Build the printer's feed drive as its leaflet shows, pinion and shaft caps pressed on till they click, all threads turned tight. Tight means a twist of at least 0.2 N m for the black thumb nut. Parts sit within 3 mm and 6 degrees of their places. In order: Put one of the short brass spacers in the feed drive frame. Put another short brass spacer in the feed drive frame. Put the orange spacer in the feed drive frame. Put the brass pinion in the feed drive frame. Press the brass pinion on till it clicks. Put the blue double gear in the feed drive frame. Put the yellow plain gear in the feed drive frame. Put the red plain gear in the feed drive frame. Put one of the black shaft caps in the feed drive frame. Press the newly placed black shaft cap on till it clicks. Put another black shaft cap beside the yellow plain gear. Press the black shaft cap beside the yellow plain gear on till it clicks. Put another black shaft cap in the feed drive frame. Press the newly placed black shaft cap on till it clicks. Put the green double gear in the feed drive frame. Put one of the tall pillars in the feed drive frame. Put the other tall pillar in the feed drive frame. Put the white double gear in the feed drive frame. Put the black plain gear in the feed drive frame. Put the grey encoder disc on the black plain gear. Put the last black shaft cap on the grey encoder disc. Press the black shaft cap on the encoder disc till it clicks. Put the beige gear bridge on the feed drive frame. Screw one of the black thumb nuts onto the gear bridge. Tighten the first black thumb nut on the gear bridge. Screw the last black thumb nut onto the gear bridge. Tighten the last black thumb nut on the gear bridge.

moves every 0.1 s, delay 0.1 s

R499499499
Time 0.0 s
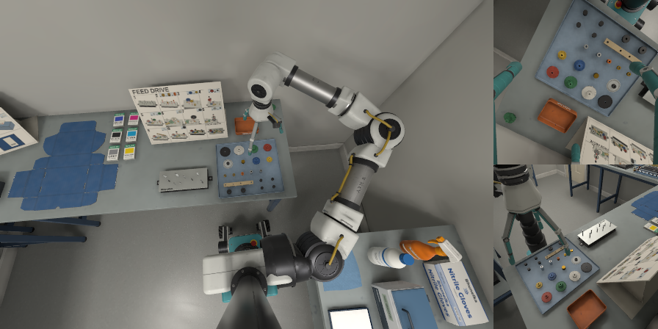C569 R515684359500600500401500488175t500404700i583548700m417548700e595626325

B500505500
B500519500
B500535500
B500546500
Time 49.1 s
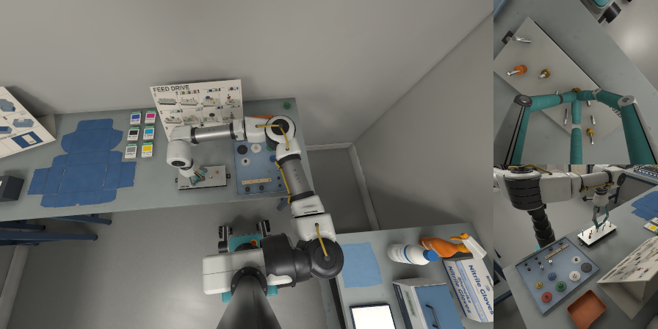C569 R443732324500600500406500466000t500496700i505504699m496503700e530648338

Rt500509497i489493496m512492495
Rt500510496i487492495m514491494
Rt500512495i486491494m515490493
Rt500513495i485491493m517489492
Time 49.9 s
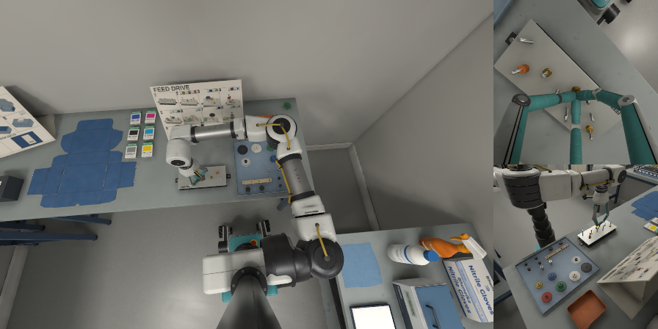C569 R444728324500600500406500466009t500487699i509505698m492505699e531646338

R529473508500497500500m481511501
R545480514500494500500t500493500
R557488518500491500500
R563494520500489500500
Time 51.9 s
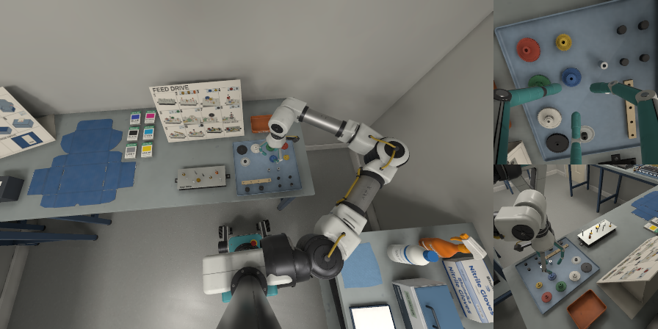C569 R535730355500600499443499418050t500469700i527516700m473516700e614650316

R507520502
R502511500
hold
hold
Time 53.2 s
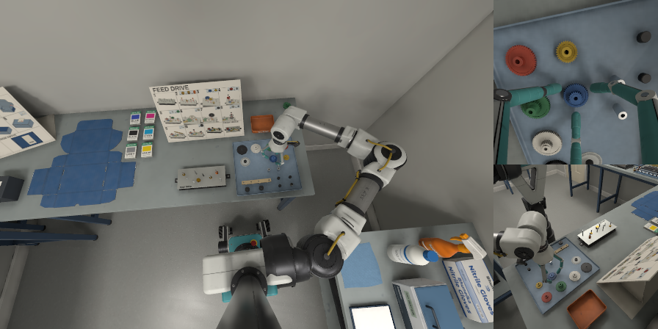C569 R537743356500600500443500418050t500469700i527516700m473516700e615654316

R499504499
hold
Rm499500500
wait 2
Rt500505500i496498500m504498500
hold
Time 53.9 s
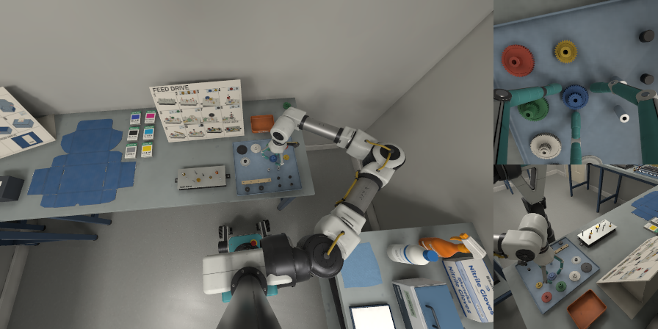C569 R537743356500600500443500418049t500469700i527515699m473516699e615655317

Rt500505500
Rt500505500i496498500m504498500
Rt500505500i496498500m504497500
Rt500505500
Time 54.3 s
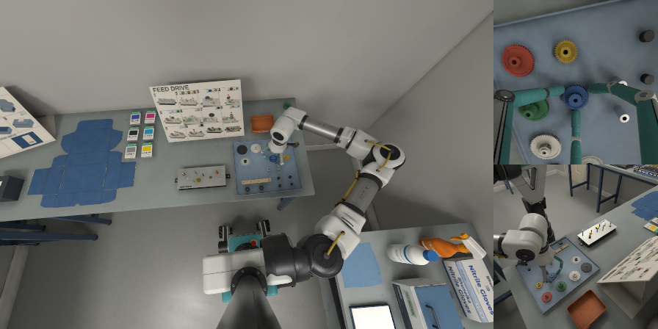C569 R537743356500600500443500418039t500475699i524514699m478513699e615655317

Rt500505500i496498500m504497500
Rt500502500i498499500m502498500
Rt500506498i492496498m507495498
Ri492495498m508495498
R500496499t500507498i491495498m509495498
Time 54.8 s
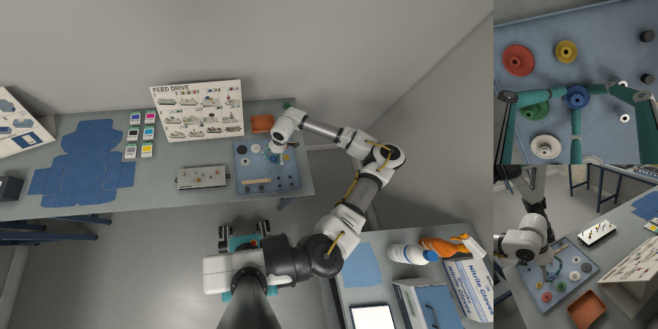C569 R537743356500600500443500418035t500478699i523513699m479512699e615655317

R500488499i492495498
R497474498
R492459497
R482451494
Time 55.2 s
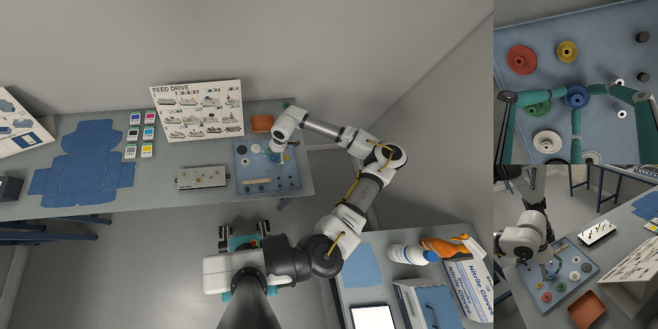C569 R536737356500600500443500418035t500478699i523513699m480512700e615652316

R468449490
R453457486e473482521
R441468483e460482528
R434480481
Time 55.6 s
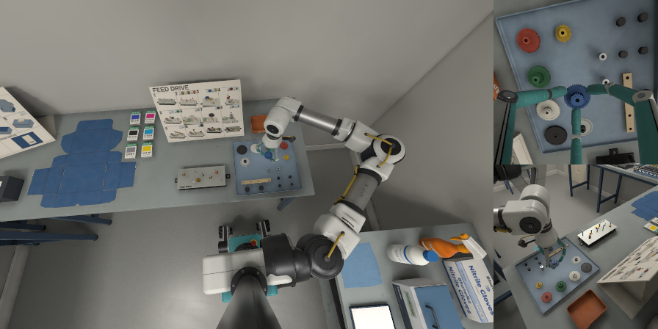C569 R524723352500600501443500418035t500478699i523513699m480512700e607646322

R431490480
R430496480
R430498480
R430499480
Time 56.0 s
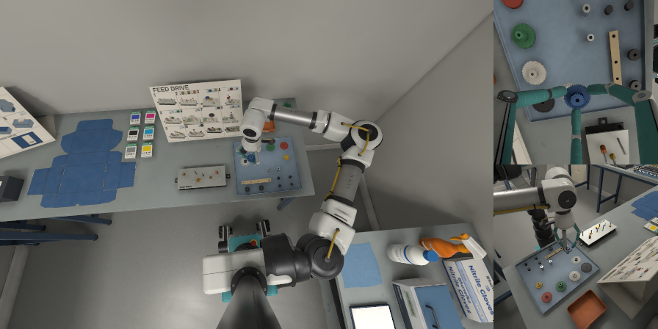C569 R502721346500600500443501418035t500478699i523513699m480512700e589644332

R430499480
R430499480
R430499480e435498513
R430499479e434498509
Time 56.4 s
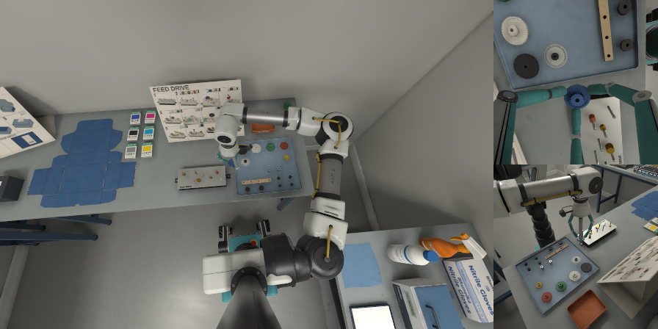C569 R479721340501600500443500418035t500478699i523513699m480512700e567644339

R430499479i491496498m508494497e434498505
R429499479
R429500479
R430501480
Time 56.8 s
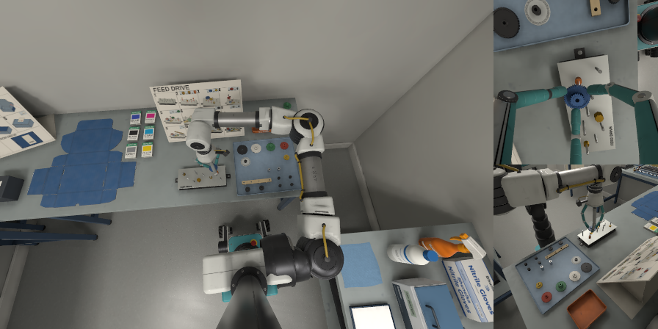C569 R457721334501600500443500418035t500478699i522513699m479512699e545643340

R430502480
R435506481
R443512483
R459517488t500506499i492495498m509496497
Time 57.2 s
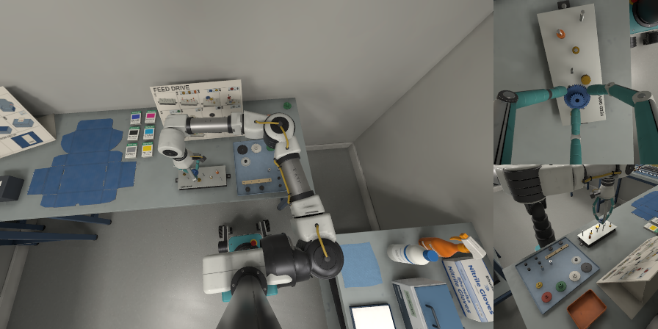C569 R436723328501600500443500418035t500478699i522513699m479512699e524645336

R476519493
R490516497
R497510498
hold
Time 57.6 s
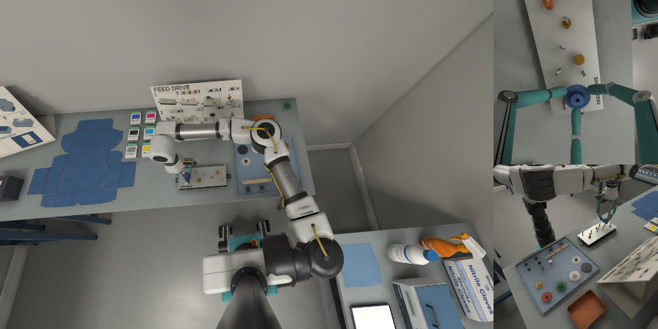C569 R430728327500600500443500418035t500478700i522513699m480512699e519648334

R500501499
hold
hold
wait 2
R500500499
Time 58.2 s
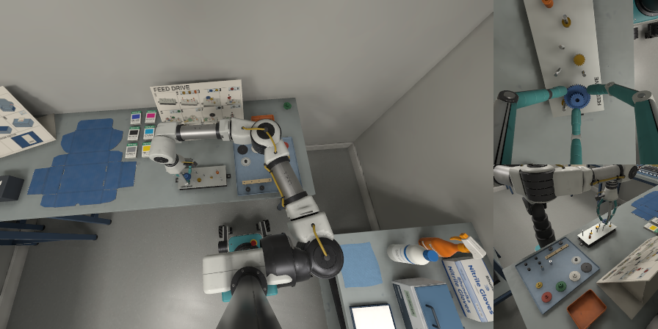C569 R430729327500600500443500418035t500478700i522513699m480512699e519648334

R499502500
R499504501
R499506500
R499506500
R499506499
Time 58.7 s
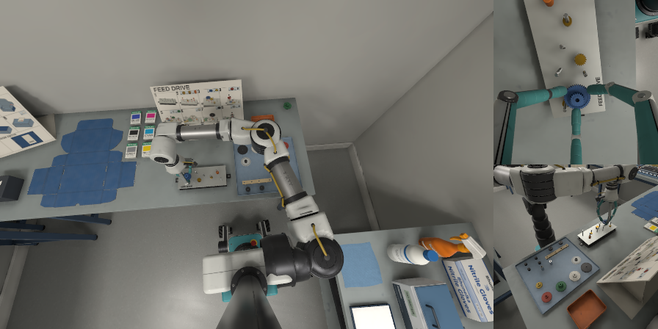C569 R430731327500600500443500418035t500478700i522513699m480512699e518649334

R499506499
R500507499
R500507499
R499506499
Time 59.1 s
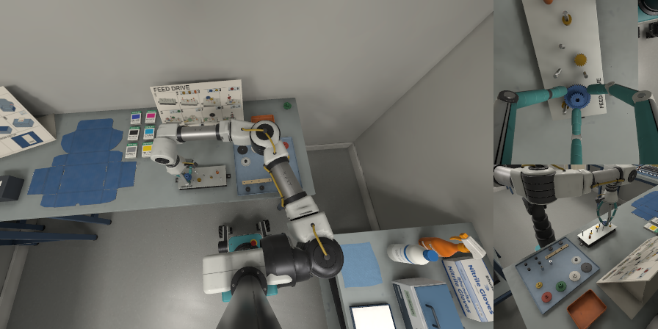C569 R430733327500600500443500418035t500478700i523513699m480513699e518651334

R499506499
R499506499
R500506499
R500506499i491496498m507494498
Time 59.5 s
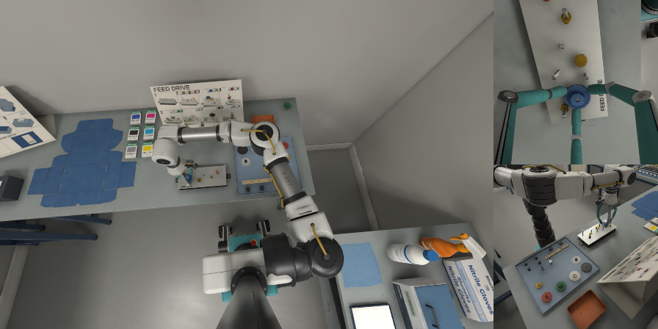C569 R430735327500600500443500418035t500478700i523513699m480513699e518652334

R500506499
R499506499
R499505499
hold
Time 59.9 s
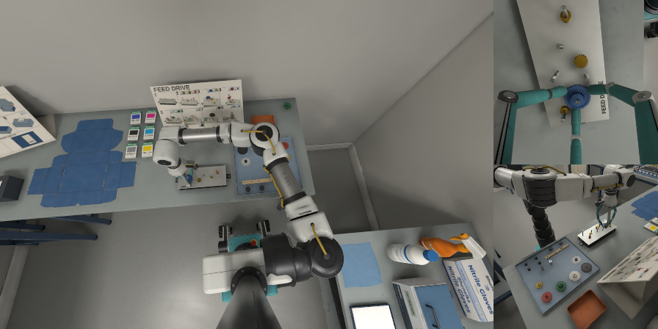C569 R430737327500600500443500418035t500478700i522513699m480512699e518653334

R499499499
hold
hold
hold
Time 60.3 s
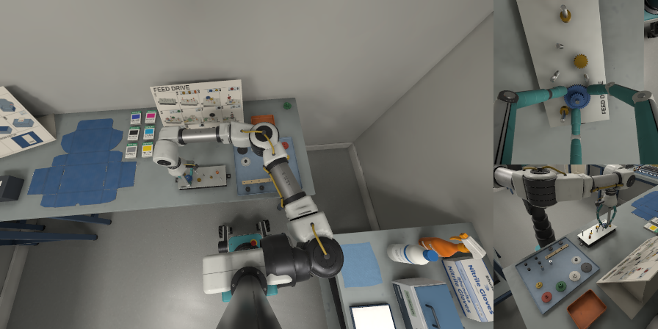C569 R430737327500600500443500418035t500478700i522513699m480512699e518653334

Rm509496498
hold
Rt500503499i496498499m504498499
R500499499t500499500i499500500m500499500
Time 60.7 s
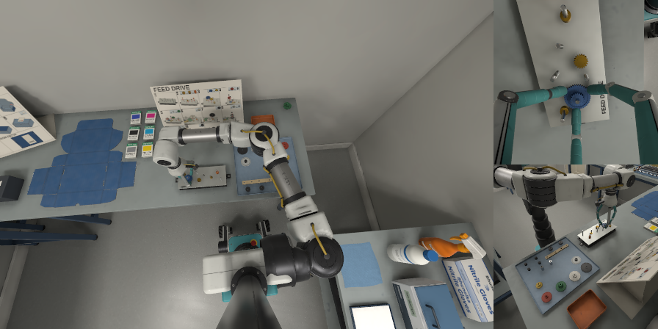C569 R430737327500600500443500418035t500478700i523513699m480513699e518653334

R500498499i501501500m499500500
R500497499t500499500i501501500m498500500
R499492499t500498500i502501500m498501500
R499483499t500497500i502501500m498501500
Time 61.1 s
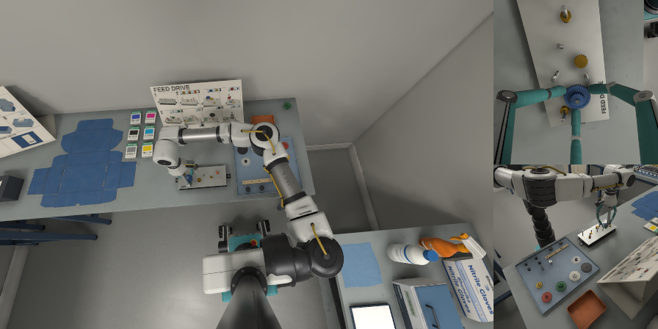C569 R430736327500600500443500418039t500476700i524514699m478513699e518652334

R502472500t500493500i504502500m496502500
R508461501i502501500
R522460504500498500500
R542469509500496500500
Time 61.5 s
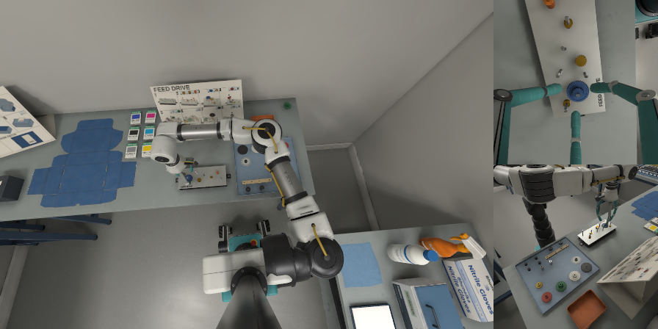C569 R432726328500600501444500417049t500469700i527516700m474515699e521647335

R558480514499493500500
R568490516499492500500
R572495517499490499500
R573498516500489499500
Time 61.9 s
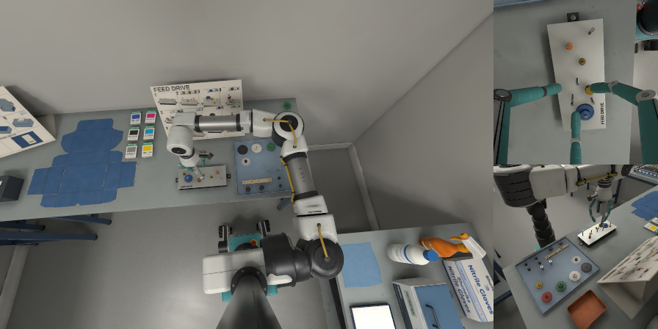C569 R452721333499600500451500413049t500469700i527516700m474515699e542644340

R572498516500488499500
R572499516500487499500
R571499516500487499500
R571500516500486499500
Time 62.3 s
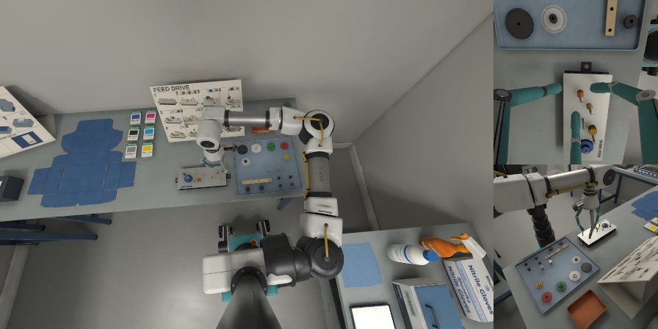C569 R476721339499600500464500407049t500469700i527516700m474515699e565644339

R571499516500486499500
R571499516500486499500
R571499516500486499500
R571499516500486499500e564502472
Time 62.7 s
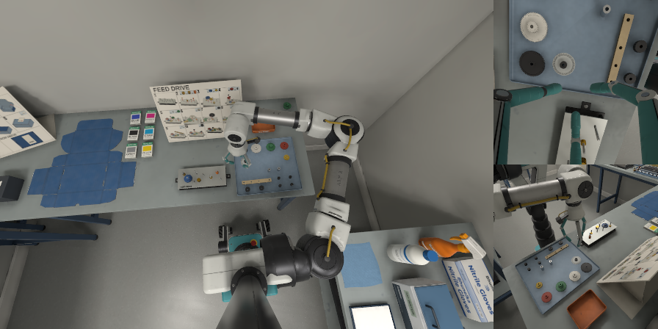C569 R499721344499600500479500402049t500469700i527516700m474515699e587646333

R572499516500486499500e563502468
R572499517500487499500e560501465
R571499516500487499500
R571500517500488499500
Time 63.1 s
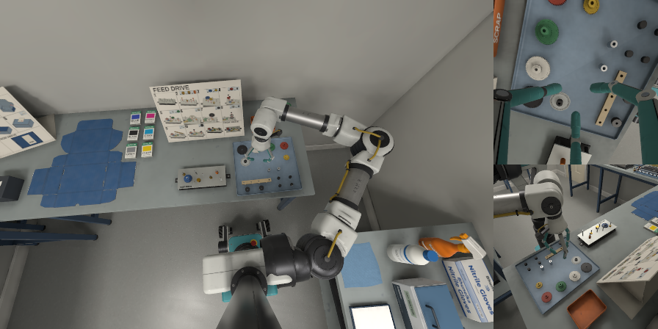C569 R522721350500600500494500400049t500469700i527516700m474515699e607646323

R570504516500489500500
R569510516500490500500
R562520514500491500500
R551529512500493499500
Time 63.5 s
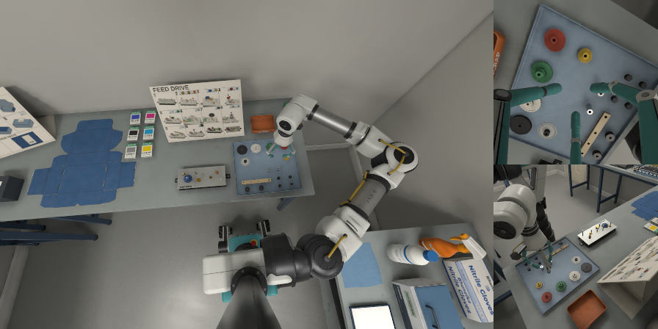C569 R545724356499600500506500400049t500469700i527516700m474515699e621649310

R535533508e517510481
R520531504
R508522501
hold
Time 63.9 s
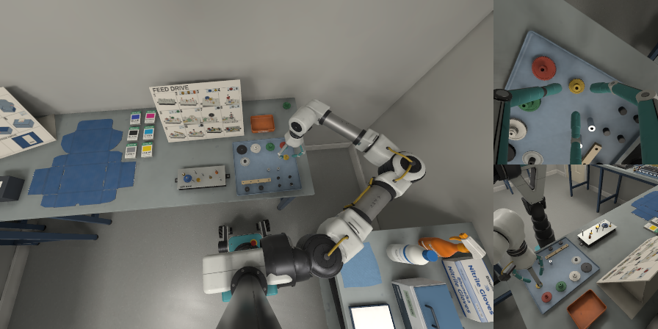C569 R554734358500600499510499400049t500469700i527516700m474515699e625652306

R500504499501500500500
hold
hold
hold
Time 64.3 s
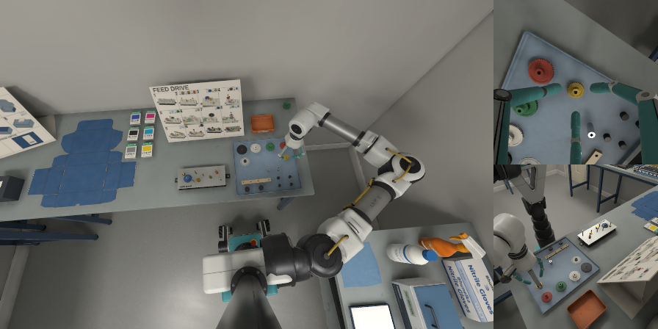C569 R554736358500600500510500400049t500469700i527516700m474515699e625653306

R499504500t500503500i498498500m502499500
R499510500t500503499i497498499m503499499
R499516499t500507498i492495498m508495498
R499519499t500502500i497499500m502499500
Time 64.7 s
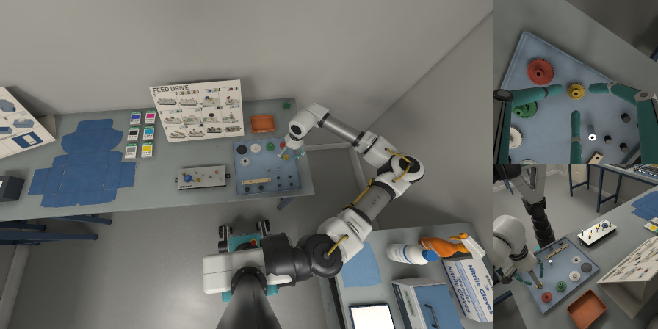C569 R554739359500600500510500400040t500473699i523513699m478513698e625654306

R500517499t500503500i497498500m503498500
R500514499t500499501i502501501m498501501
hold
hold
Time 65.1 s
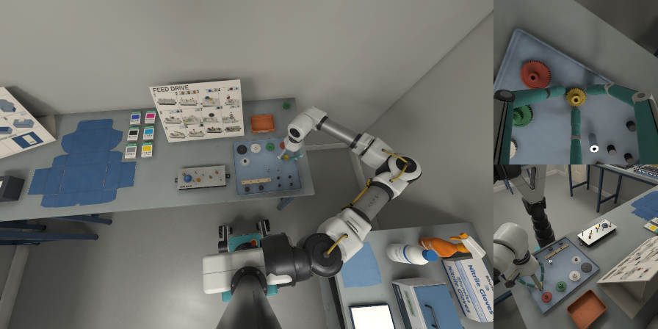C569 R554744359500600500510500400038t500474699i522513699m478512699e625656306

hold
Rt500502501i499499501m501499501
Rt500504500i497498500m503498500
Rt500505500m504498500
R499501499t500506500i496498500m504498500
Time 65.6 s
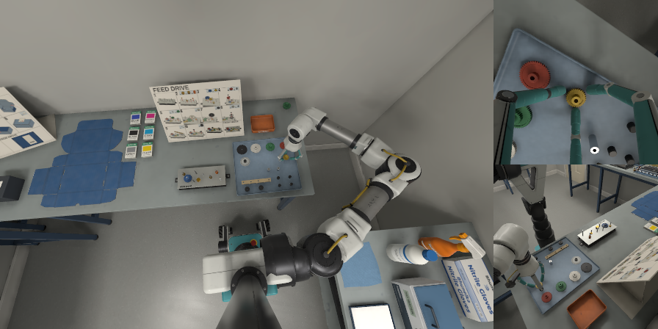C569 R554744359500600500510500400032t500478699i520512699m481511699e625656306

Rt500505500i496498500m504498500
Rt500505500m504498500
Rt500501500i500500501m504497500
Rt500504499i496497499m504497499
R500500498t500507497i492495497m508495497
R500492498m507496497
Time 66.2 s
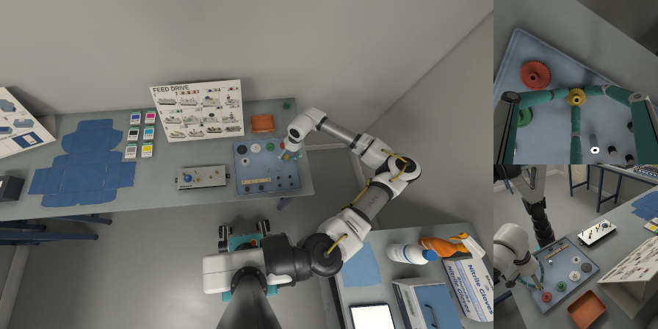C569 R554744359500600500510500400026t500482700i518510699m483510699e625656307

R499482498t500507498i491496498m508496498
R495466498t500506499
R489455496
R475450492
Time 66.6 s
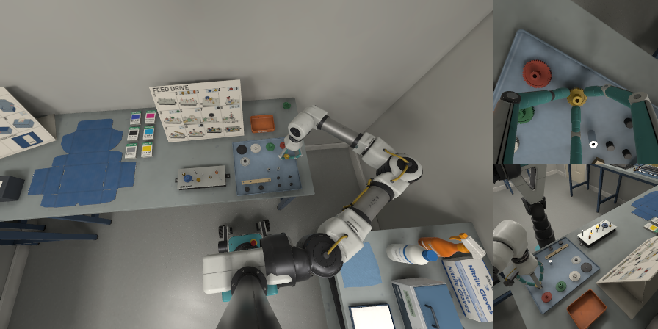C569 R554738358500600500510500400025t500483699i518511699m484510699e625654306

R461451488e485481517
R447462483
R439473481
R434485479
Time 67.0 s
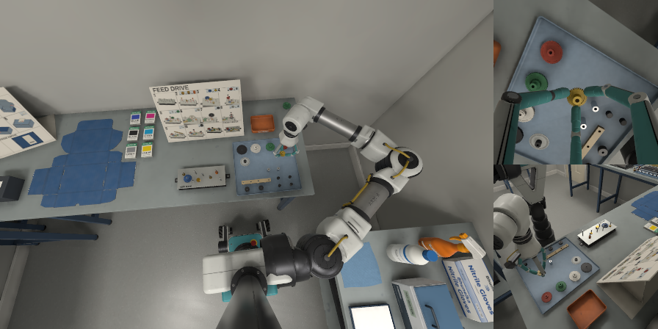C569 R541723355500600500510500400025t500483699i518511699m484510700e617648314

R432492479
R430497478e454497535
R430499477e448495534
R430499478
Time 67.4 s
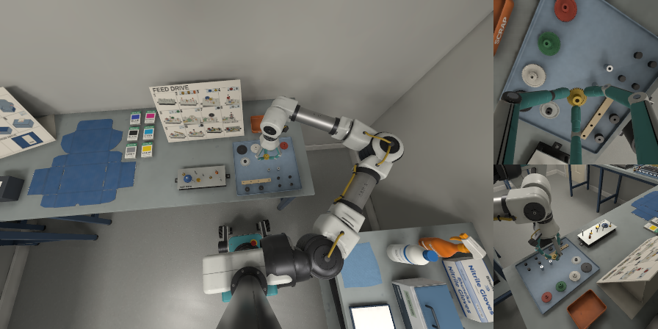C569 R519721348500600500510500400025t500483699i518511699m484510700e602646326

R431499478
R431500478t500505499i492494497m509496497
R431500478
R430499478
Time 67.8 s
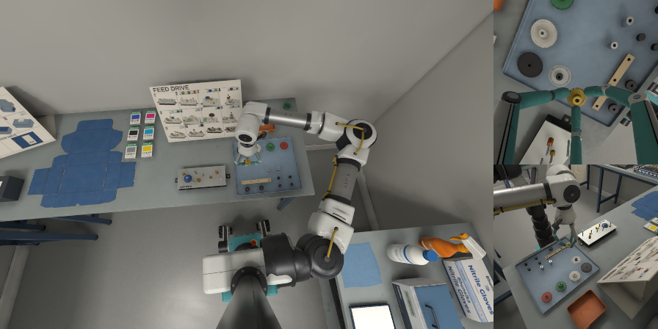C569 R497721341500600500510500400025t500482699i518510699m484510699e582645335

R430499478
R430499478
R431499478i491496497e433498508
R431499478
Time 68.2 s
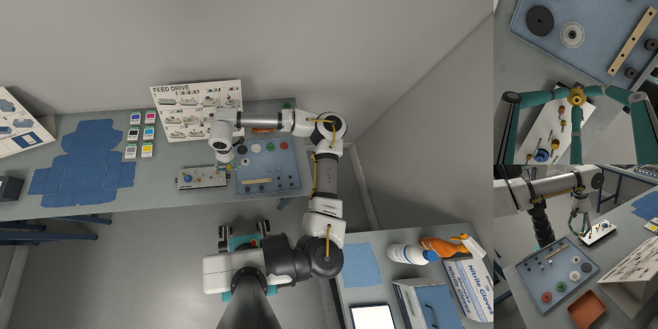C569 R475721334500600500510500400025t500482699i518510699m484510699e560645340

R431499478
R431501478
R432503479
R440509481
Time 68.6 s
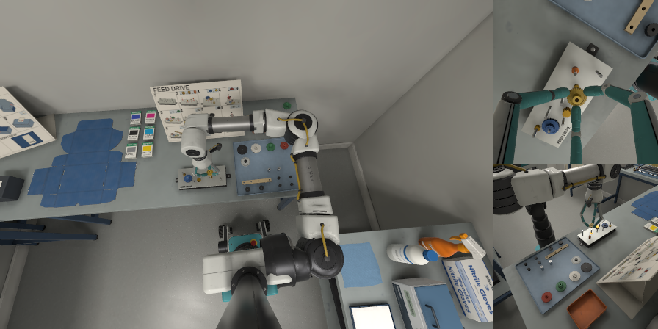C569 R453721328501600500510500400025t500482699i518510699m484510699e538645339

R451515484
R468519489
R484519494
R494514498
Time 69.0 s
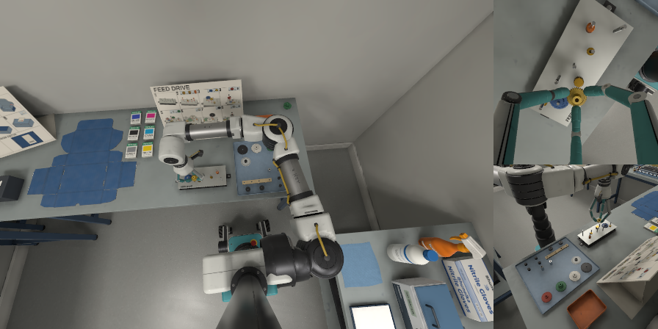C569 R439726323500600500510500400025t500482699i518510699m484510699e526648337

hold
R500502499
hold
hold
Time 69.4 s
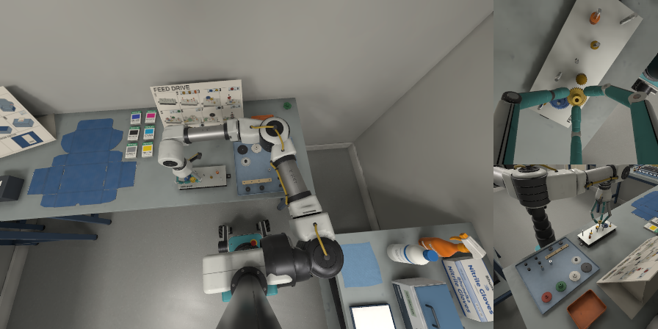C569 R438729323500600500510500400025t500482699i518510699m484510699e526649337

hold
hold
R498501499
R498504499
R498506499
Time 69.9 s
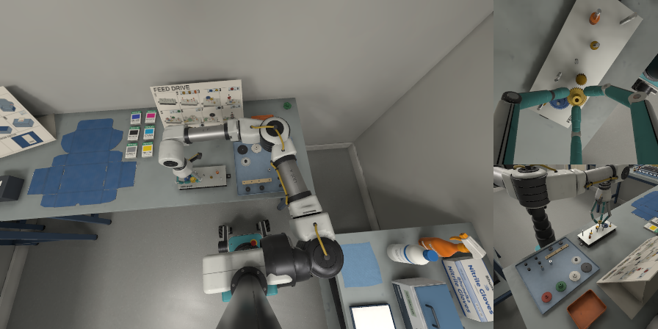C569 R438729323500600500510500400025t500482699i518510699m484510699e525650337

R498506499
R499506499
R499506499
R500506499
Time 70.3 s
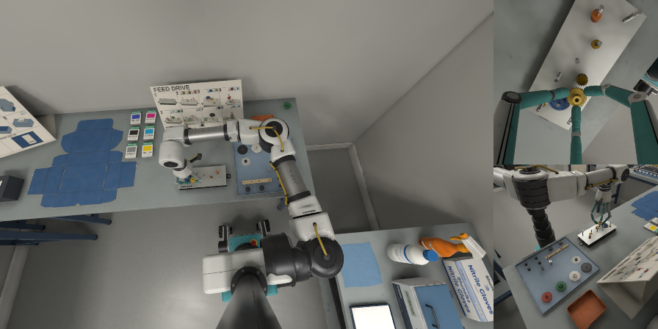C569 R437731323500600500510500400025t500482699i518510699m484510699e525651337

R499507499i491497497
R499506499
R499506499
R499506499
